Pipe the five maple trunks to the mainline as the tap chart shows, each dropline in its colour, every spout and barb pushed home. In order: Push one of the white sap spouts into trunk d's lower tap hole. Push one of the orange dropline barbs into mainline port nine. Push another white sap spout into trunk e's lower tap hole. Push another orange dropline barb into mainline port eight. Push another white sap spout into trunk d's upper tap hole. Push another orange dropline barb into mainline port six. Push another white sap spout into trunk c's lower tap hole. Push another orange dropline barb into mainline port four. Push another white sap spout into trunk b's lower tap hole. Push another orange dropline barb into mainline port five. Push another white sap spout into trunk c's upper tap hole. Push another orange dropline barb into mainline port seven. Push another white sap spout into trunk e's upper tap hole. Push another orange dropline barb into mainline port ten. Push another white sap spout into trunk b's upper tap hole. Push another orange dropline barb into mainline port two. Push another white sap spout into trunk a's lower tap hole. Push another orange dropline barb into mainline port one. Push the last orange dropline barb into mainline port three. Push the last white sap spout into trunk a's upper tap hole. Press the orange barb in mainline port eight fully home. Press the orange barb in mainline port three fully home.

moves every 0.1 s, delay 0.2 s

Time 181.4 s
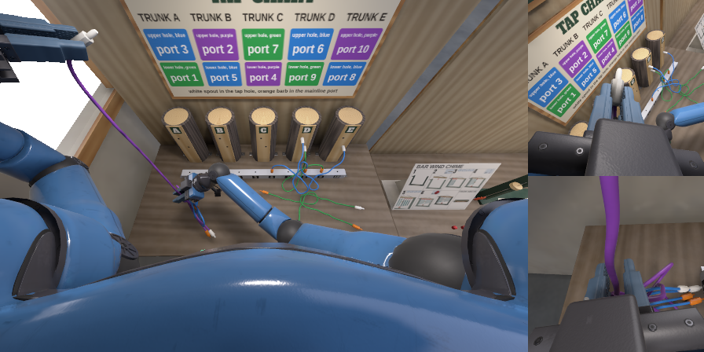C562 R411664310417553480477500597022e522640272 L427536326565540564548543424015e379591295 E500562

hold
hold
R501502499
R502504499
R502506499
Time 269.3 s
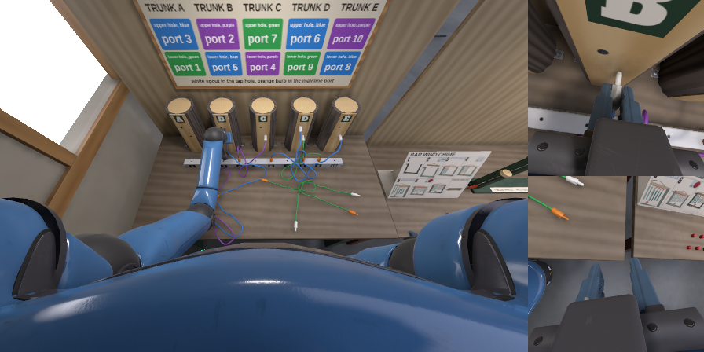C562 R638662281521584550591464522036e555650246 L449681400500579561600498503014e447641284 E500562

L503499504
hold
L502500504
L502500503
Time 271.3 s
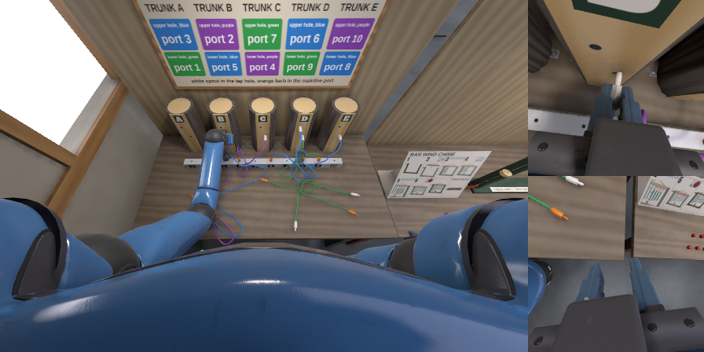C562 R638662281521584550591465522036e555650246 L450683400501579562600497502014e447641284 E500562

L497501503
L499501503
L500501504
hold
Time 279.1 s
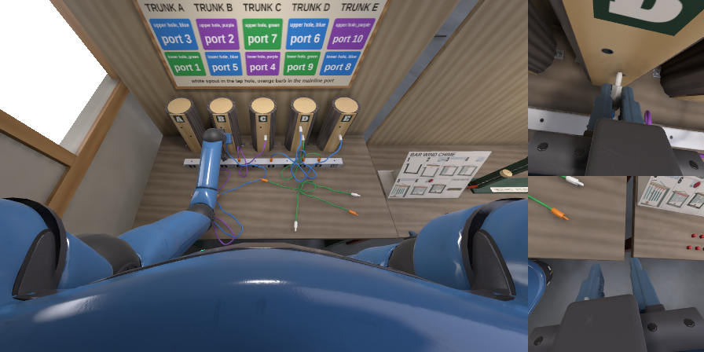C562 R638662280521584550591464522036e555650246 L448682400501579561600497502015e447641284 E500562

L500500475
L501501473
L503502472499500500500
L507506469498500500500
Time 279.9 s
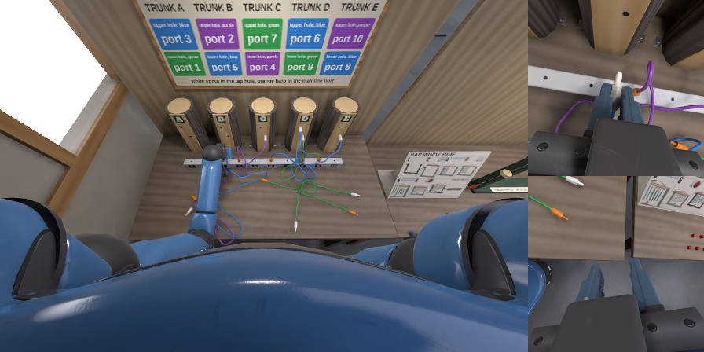C562 R638662280521584550591465522036e555650245 L452684377501580560600497502015e447648263 E500562

L514512461497500500500
L514512461496500500500
L514512461496501501500
L513516464497501501500
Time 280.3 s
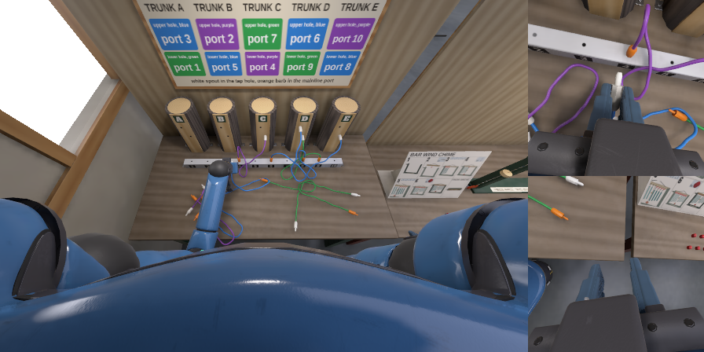C562 R638662280521584550591465522036e555650245 L458690360500583556600498503015e447650249 E500562

L512520469497500500500
L509524478
L505527487498500500500
L502529494
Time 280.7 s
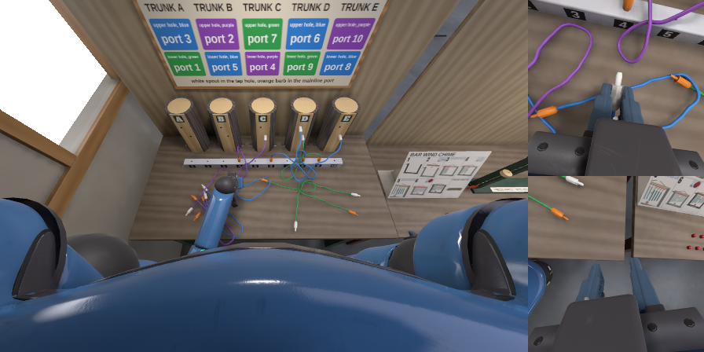C562 R638662280521584550591465522036e555650246 L464697345499585552600499502015e445650237 E500562

L501528499
L500525500
L500522500
L500517500
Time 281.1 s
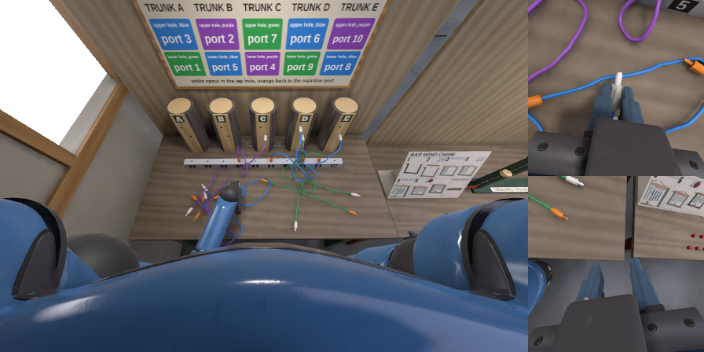C562 R638662280521584550591465522036e555650245 L466709341499586550600499502015e444650235 E500562

L500511500500500500521
L500506499
hold
hold
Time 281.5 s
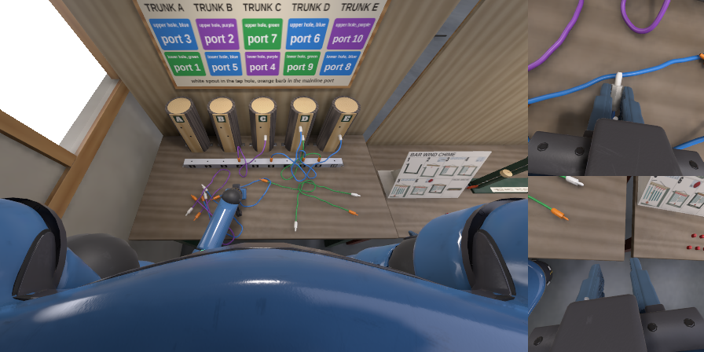C562 R638662280521584550591465522036e555650245 L466717341499586551600500502015e444650236 E500562

hold
hold
L500498500
L500491499
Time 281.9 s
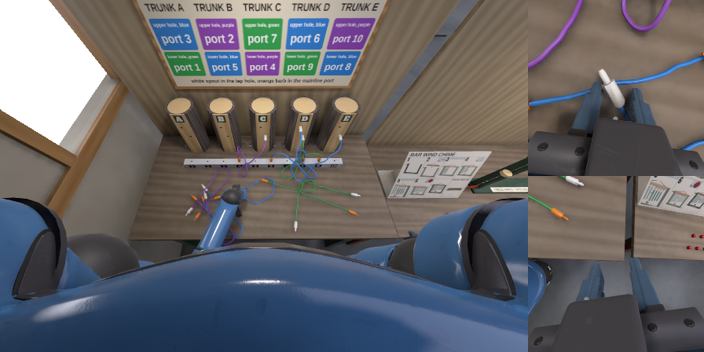C562 R638662280521584550591465522036e555650245 L466718341499586550600499502036e444650236 E500562

L500482497
L500476495
L500474495
L500477496
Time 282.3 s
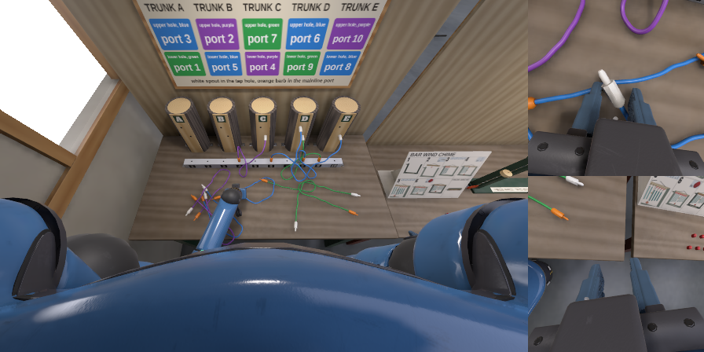C562 R638662280521584550591465522036e555650245 L466714340499586550600499502036e444650235 E500562

L500483497
L500492499
hold
hold
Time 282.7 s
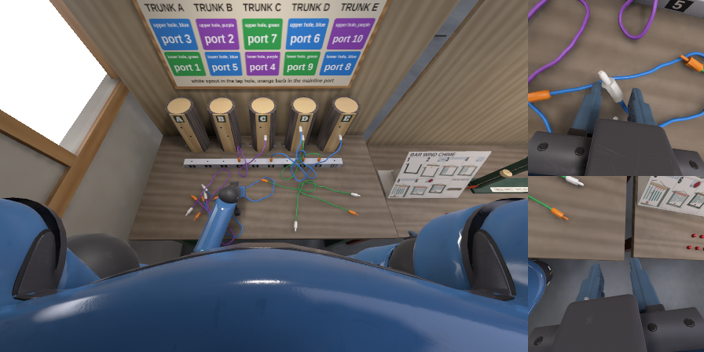C562 R638662280521584550591465522036e555650246 L466704339499586550600499502036e443650233 E500562

hold
L500492496
L500485491
L500479488
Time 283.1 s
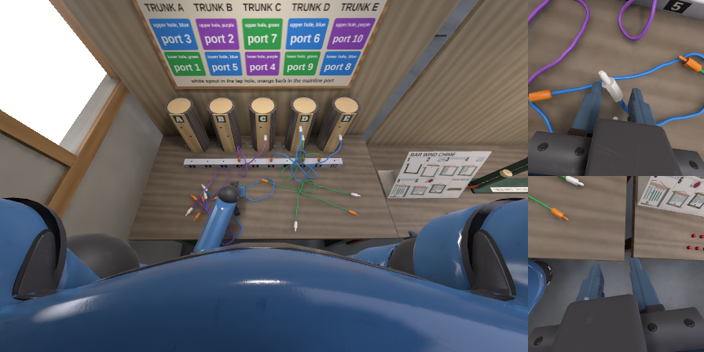C562 R638662280521584550591465522036e555650245 L466703339499586550600499502036e443650232 E500562

L500476486
L500474486
L500473488
L500471492
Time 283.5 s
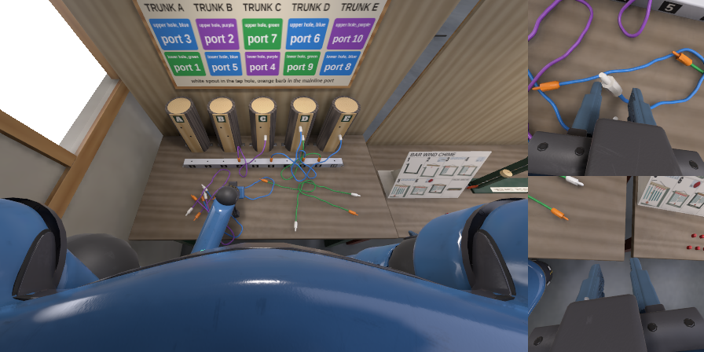C562 R638662280521584550591465522036e555650245 L466695334499586551600499502036e441649228 E500562

L500472496
L500478498
L500484500
L500492500
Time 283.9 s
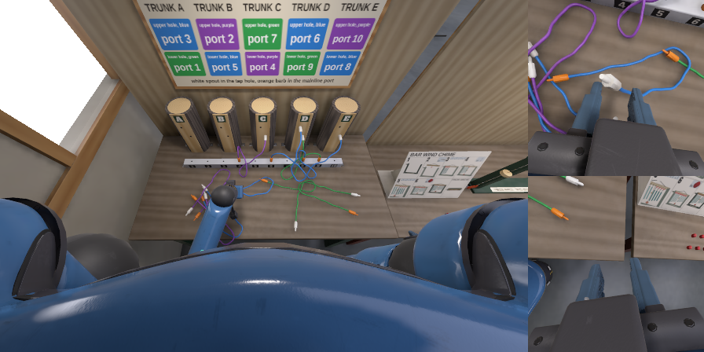C562 R638662280521584550591464522036e555650246 L466682330499586551600499502036e440649226 E500562

hold
L500500500
hold
hold
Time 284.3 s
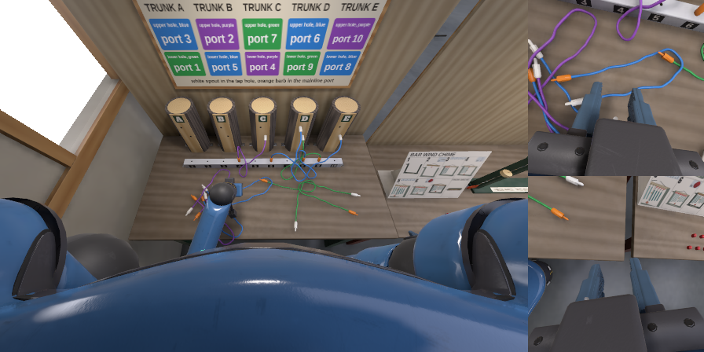C562 R638662280521584550591465522036e555650245 L466678329499586551600499502036e441649227 E500562

L498502499499496499500
L496505498497491498500
L494509497495485496500
L493512497494480495500
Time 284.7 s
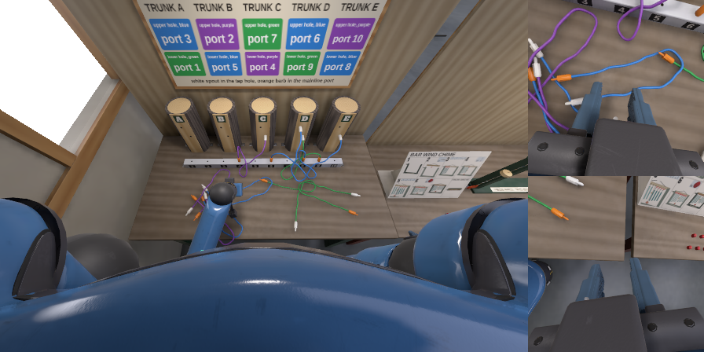C562 R638662280521584550591465522036e555650245 L466679329499587550600499505036e441649227 E500562

L491513496493477496500
L491513496493475496500
L491514495494474497500
L491514495495474498500
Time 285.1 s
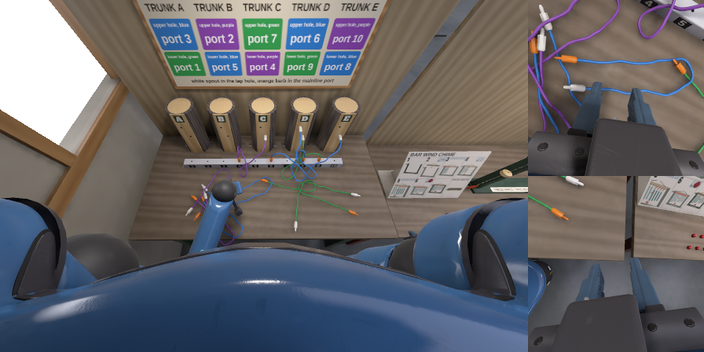C562 R638662280521584550591465522036e555650246 L463683328491591541594494533036e442649231 E500562

L491513495495474498500
L491513495496474499500
L491513495497474501500
L491513495497474501500
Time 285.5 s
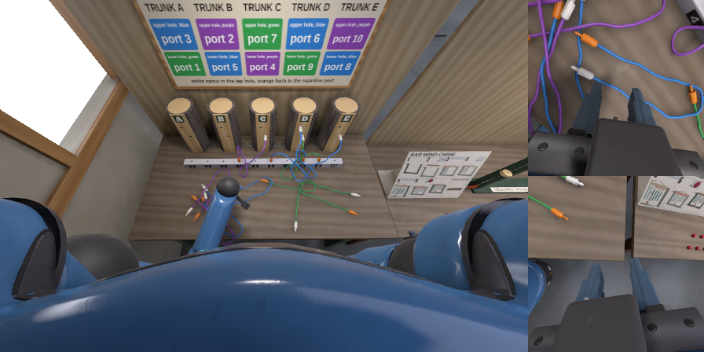C562 R638662280521584550591465522036e555650245 L459690326482594528574494568036e444650236 E500562

L491513495498474502500
L491513495498474503500
L491513495499474504500
L491512495500474504500
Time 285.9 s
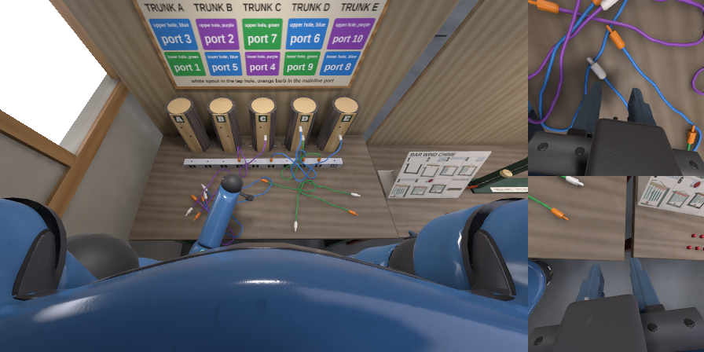C562 R638662280521584550591465522036e555650245 L455696323472595514541499591036e445650240 E500562

L492511496501477505500
L493509496501480505500
L495507497501485503500
L497504498501491502500
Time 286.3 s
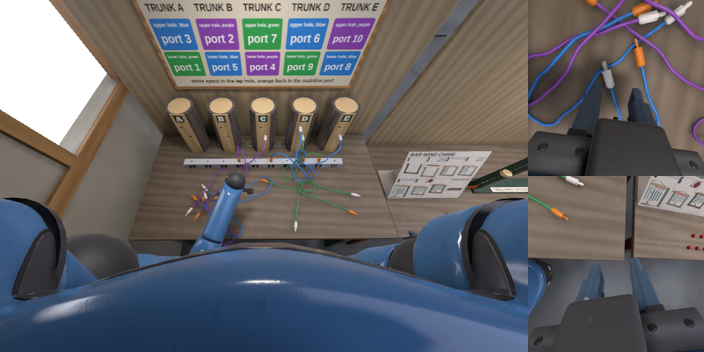C562 R638662280521584550591465522036e555650245 L451701321463593501504500600036e447650245 E500562

L498502499
L499500500500499501500
hold
hold
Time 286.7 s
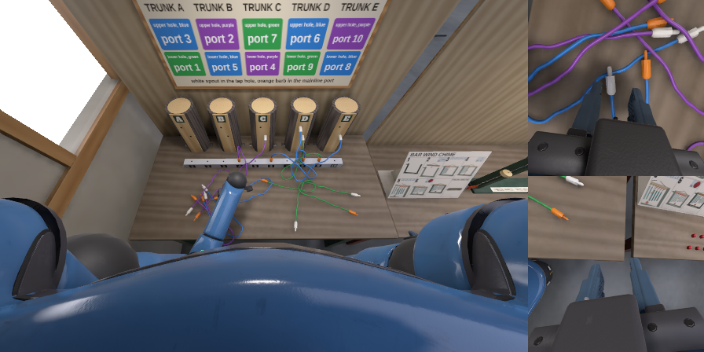C562 R638662280521584550591465522036e555650245 L449704320460591496488499599036e448650247 E500562

L499508499499500500496
L498516499499500500492
L497521500
L497522500499500501500
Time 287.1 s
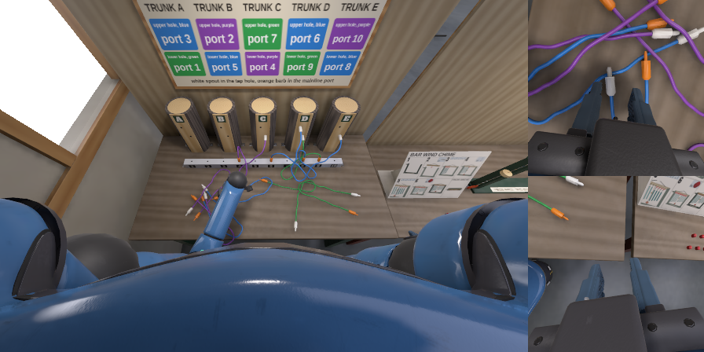C562 R638662280521584550591465522036e555650245 L449705320459591495488500599036e448650247 E500562

L498520499
L499517500
L500513500
L501509500501501499472
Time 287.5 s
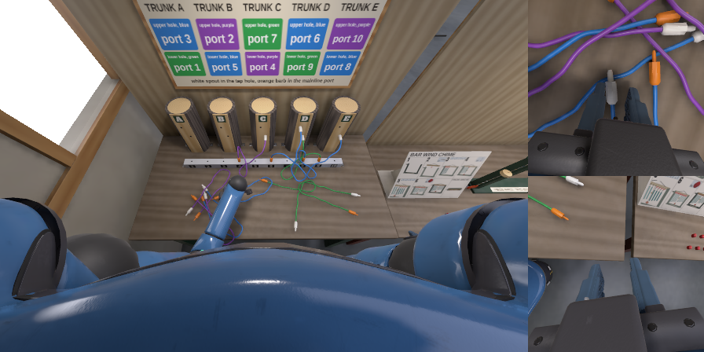C562 R638662280521584550591465522036e555650245 L448714320458591494487501599028e448650249 E500562

L501505498
L501501496500500500500
hold
hold
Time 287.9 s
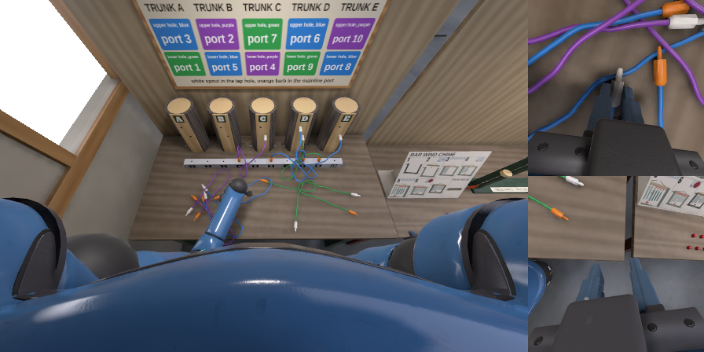C562 R638662280521584550591465522036e555650245 L448718320459591495488500599015e448650249 E500562

hold
L500491499
L500481499500501499500
L500478503500506496500
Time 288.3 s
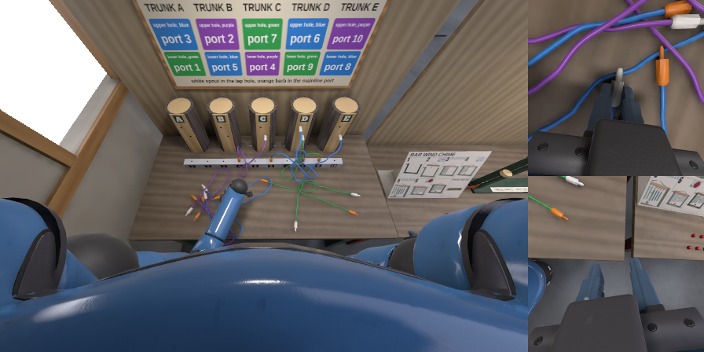C562 R638662280521584550591465522036e555650245 L448718319458591494488501599015e448650248 E500562

L500481506500512493500
L500484509500518490500
L501486512501523488500
L501486512503524487500
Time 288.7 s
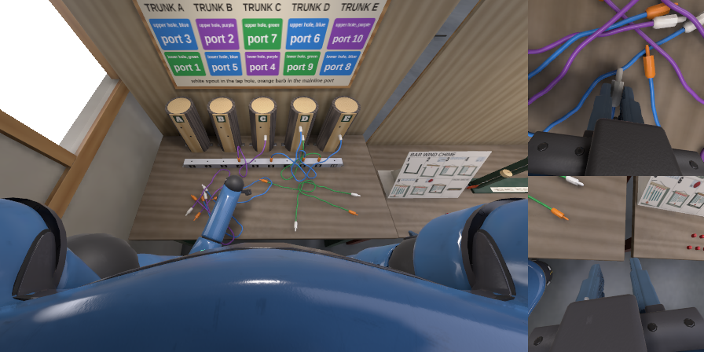C562 R638662280521584550591465522036e555650245 L448710321464593498497501600015e447650245 E500562

L501486512504524488500
L501486512506525489500
L501486512507525490500
L501485512508524491500
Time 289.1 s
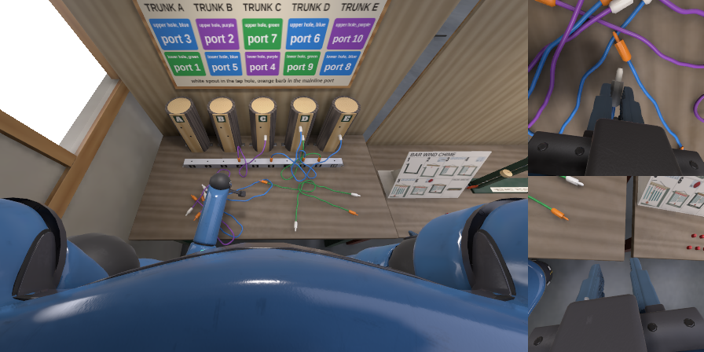C562 R638662280521584550591465522036e555650245 L449703327486598514537492593015e446650240 E500562

L502485513509524492500
L502485513511524493500
L501485512512524494500
L501484511513524494500
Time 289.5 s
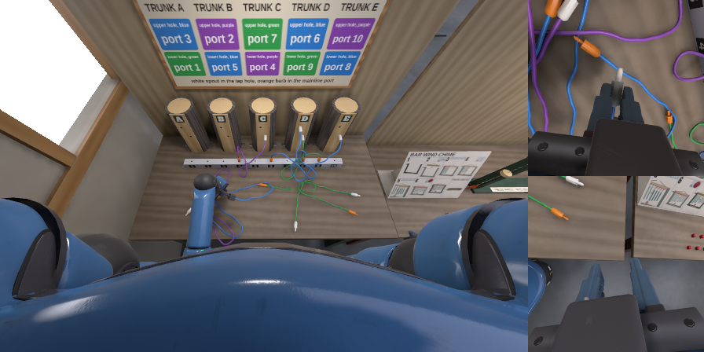C562 R638662280521584550591465522036e555650245 L449697332507596528566475571015e446650237 E500562

L501484511514523495500
L500483512516522496500
L498480511517522496500
L493474509518520496500
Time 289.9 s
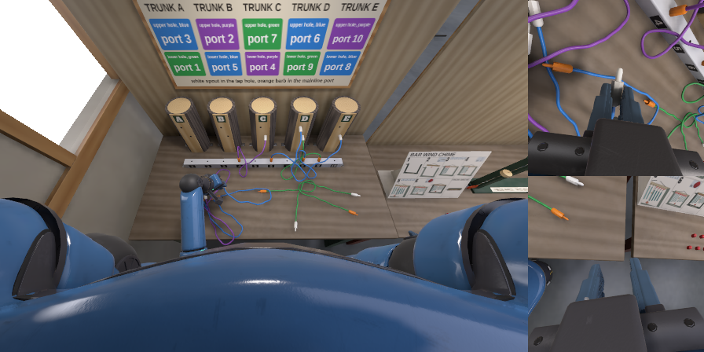C562 R638662280521584550591465522036e555650245 L450689337526587541583457537015e448650235 E500562

L488468507519518497500
L482461504519516498500
L476456501519513497500
L473454499517510497500
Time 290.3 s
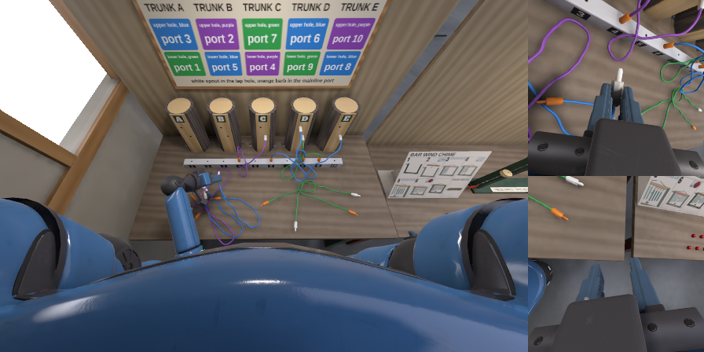C562 R638662280521584550591465522036e555650245 L446677341544572554586449498015e449650236 E500562

L472453498516509498500
L473453497517508498500
L476452497517507498500
L480450497517507499500
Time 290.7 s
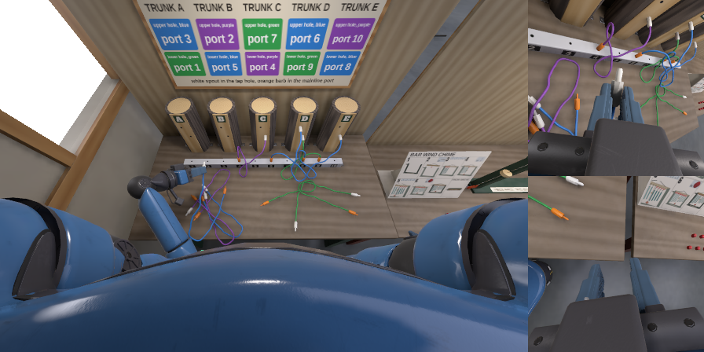C562 R638662280521584550591465522036e555650246 L435659340554557562582450474015e448650242 E500562

L484448496518507500500
L489447495519507500500
L493445494520506500500
L497444494520505501500
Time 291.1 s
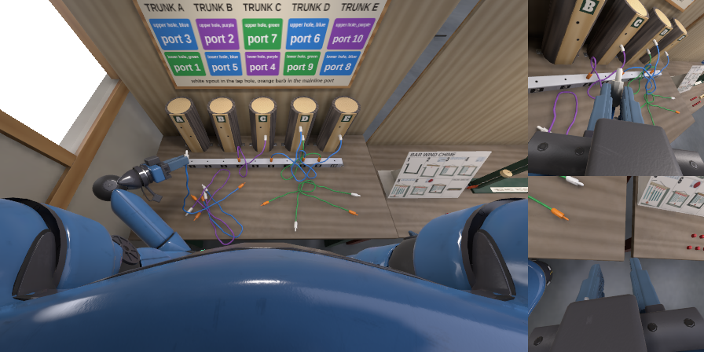C562 R638662280521584550591465522036e555650245 L425634338562536569578461450015e441650248 E500562

L500444494519505502500
L502445495519504501500
L502445495518504501500
L501445495515504501500
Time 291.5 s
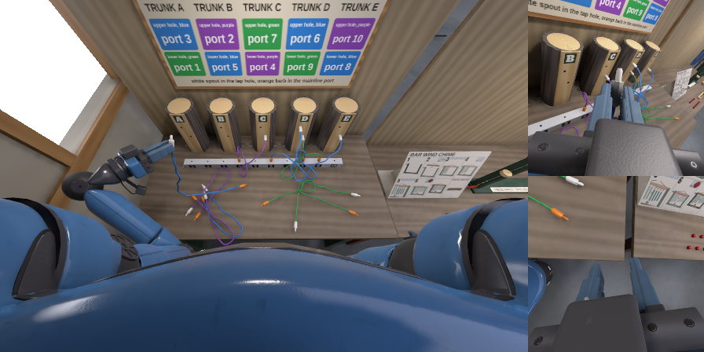C562 R638662280521584550591464522036e555650245 L424609335567517572574481436015e434649253 E500562

L501445496511504501500
L501446497508505500500
L501446498506506500500
L500446499504507500500
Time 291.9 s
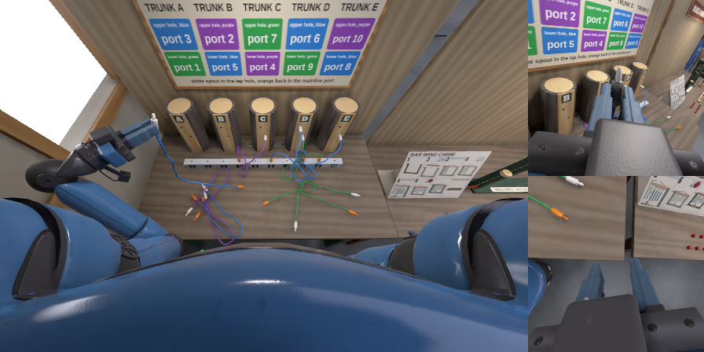C562 R638662280521584550591465522036e555650245 L425585333571505570570496429015e424646261 E500562

L501447499502507500500
L501448499501507499500
L501447499500507499500
L501449499500507499500
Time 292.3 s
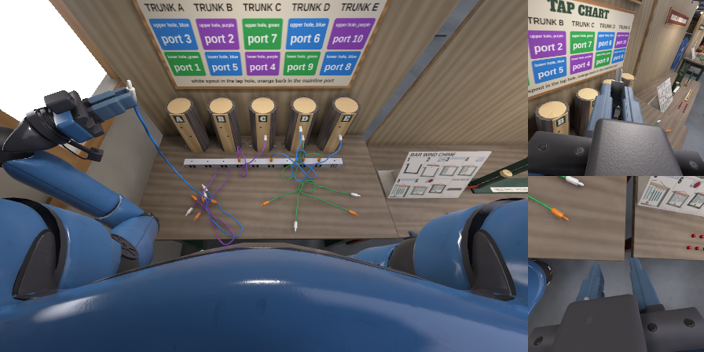C562 R638662280521584550591464522036e555650245 L425561332578502562562500422015e407635274 E500562

L501455499501507499500
L501466499501505499500
L500478499501503499500
L500489500
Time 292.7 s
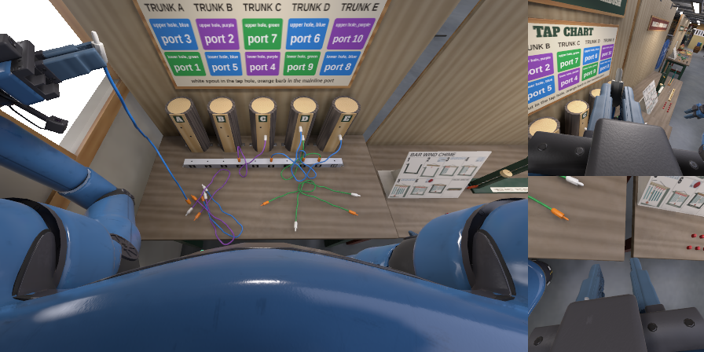C562 R638662280521584550591464522036e555650245 L426543332584501554554500416015e393619287 E500562

hold
hold
hold
hold
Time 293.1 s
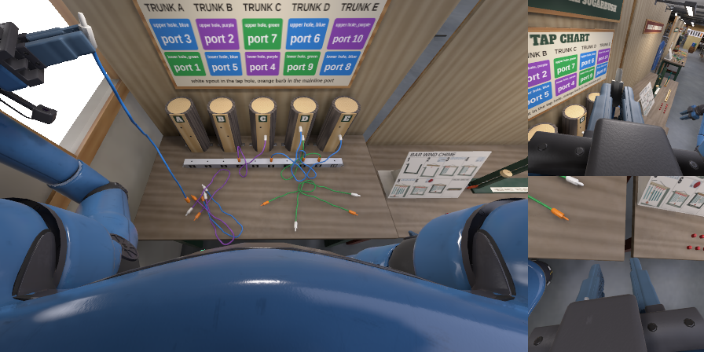C562 R638662280521584550591465522036e555650245 L426537332586500552552500414015e390614289 E500562

hold
hold
hold
hold
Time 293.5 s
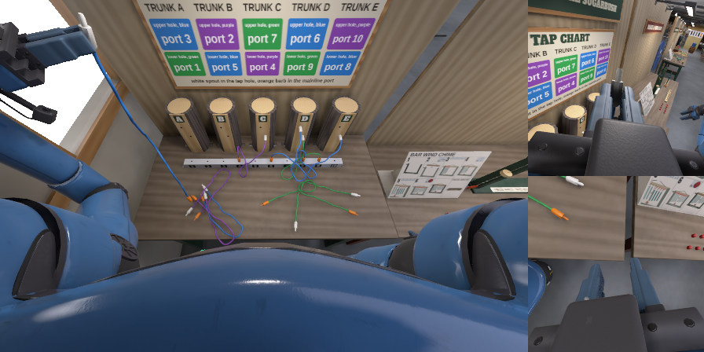C562 R638662280521584550591465522036e555650245 L426537332586500552552500414015e390614289 E500562

hold
hold
hold
hold
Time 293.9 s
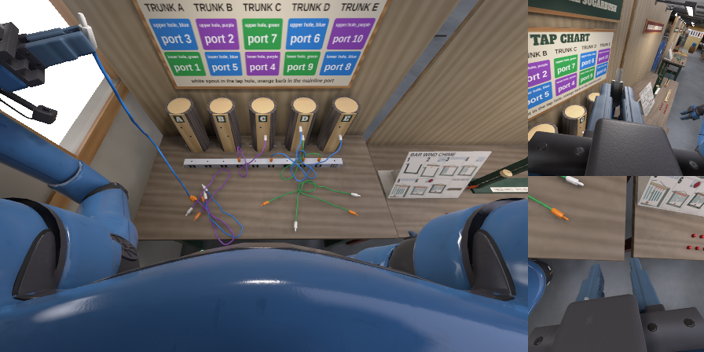C562 R638662280521584550591465522036e555650245 L426537332585500552552500415015e390614289 E500562

hold
hold
hold
hold
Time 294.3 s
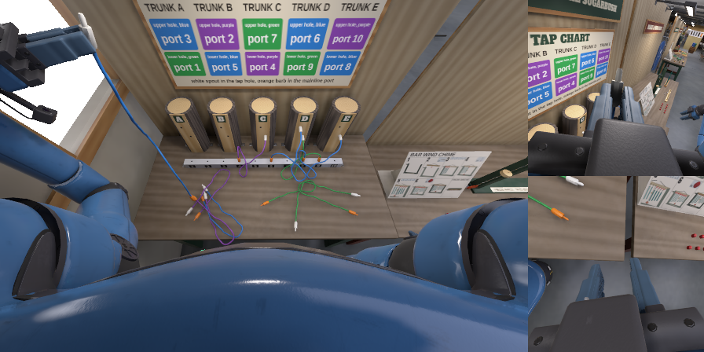C562 R638662280521584550591465522036e555650245 L426537332585500552552500415015e390614289 E500562

hold
hold
hold
hold
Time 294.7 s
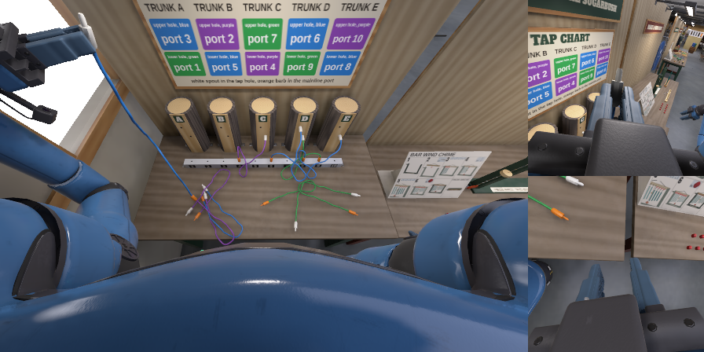C562 R638662280521584550591465522036e555650245 L426537332585500552552500415015e390614289 E500562

hold
hold
hold
hold
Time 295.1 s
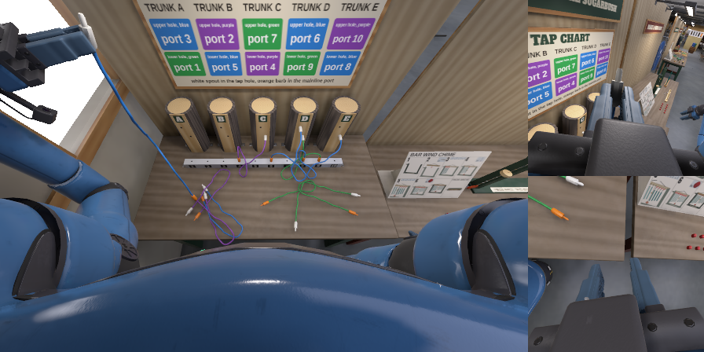C562 R638662280521584550591465522036e555650245 L426537332585500552552500415015e390614289 E500562

hold
hold
hold
hold
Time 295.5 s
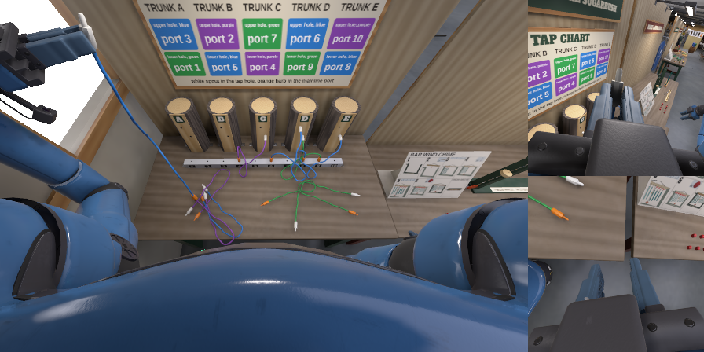C562 R638662280521584550591465522036e555650245 L426537332585500552552500415015e390614289 E500562

hold
hold
hold
hold
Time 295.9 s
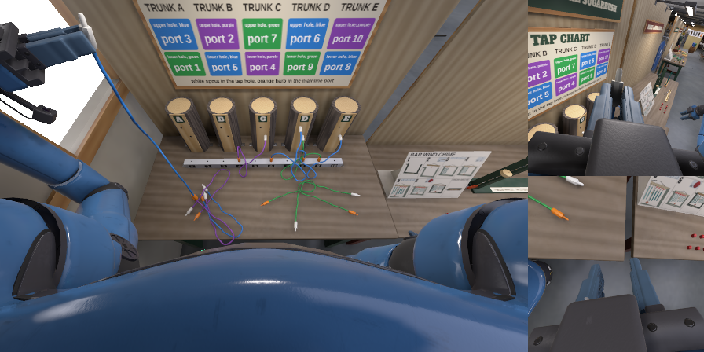C562 R638662280521584550591465522036e555650245 L426537332585500552552500415015e390614289 E500562

hold
hold
hold
hold
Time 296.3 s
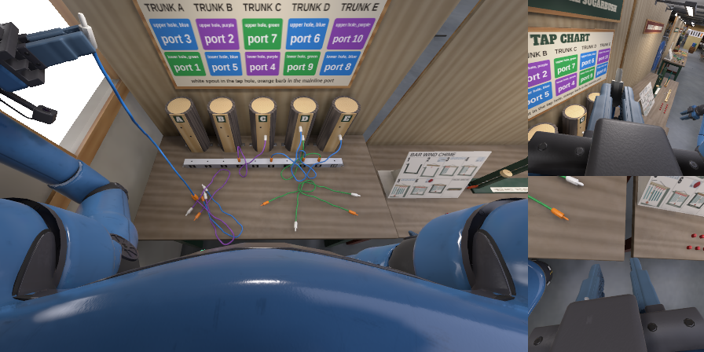C562 R638662280521584550591465522036e555650245 L426537332585500552552500415015e390614289 E500562

hold
L510503499499501500500
L523506499497502501500
L537510500496504501500
L549513499495506502500
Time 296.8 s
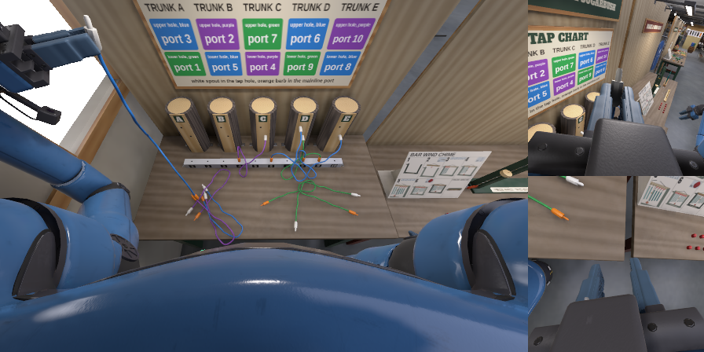C562 R638662280521584550591464522036e555650246 L429538332586501551551499414015e391615290 E500562

L557515499493506502500
L559517499493506502500
L559517499493507502500
L560517498493507501500
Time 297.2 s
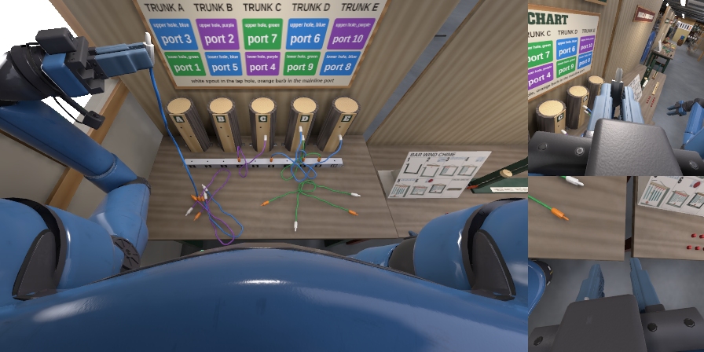C562 R638662280521584550591464522036e555650245 L451544332590507544544492411015e402618297 E500562

L560516498493507501500
L559516498493507501500
L560517499493507501500
L560517499493507501500
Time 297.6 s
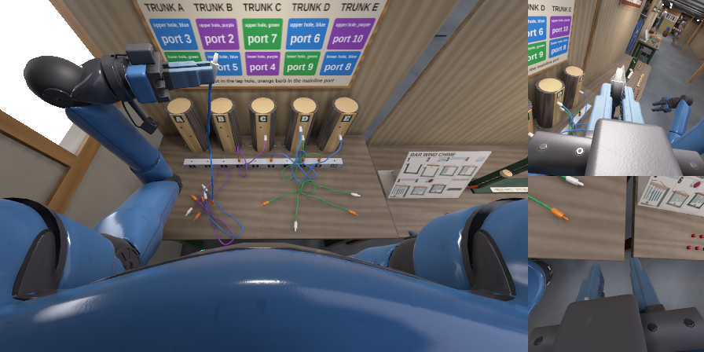C562 R638662280521584550591464522036e555650245 L477551332594512532534483408015e422623304 E500562

L560516498493507501500
L559516498494507501500
L558519501494506501500
L551523504493504503500
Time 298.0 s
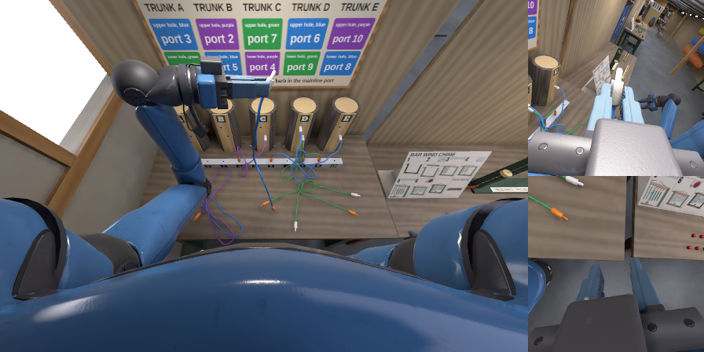C562 R638662280521584550591464522036e555650245 L504559332597516520524473407015e444627304 E500562

L522529513495499507500
L490534523499494511500
L468533528501490512500
L458530527502489512500
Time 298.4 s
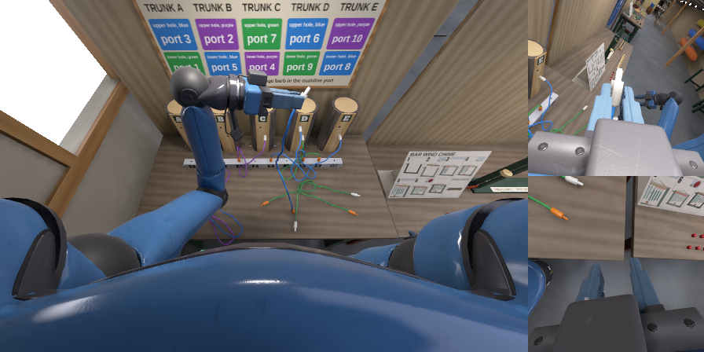C562 R637663280521584550591465522036e554650246 L519570336595525517524468408015e457630299 E500562

L455527525503489512500
L456526524504488511500
L458527525504487510500
L459527525503487509500
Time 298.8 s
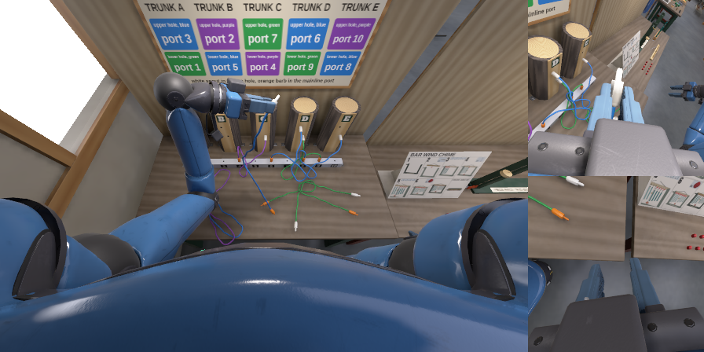C562 R638662280521584550591464522036e556650245 L501583347586540533544477413015e451633297 E500562

L459528524501488509500
L459530523499488508500
L460533523496487507500
L461535522494487506500
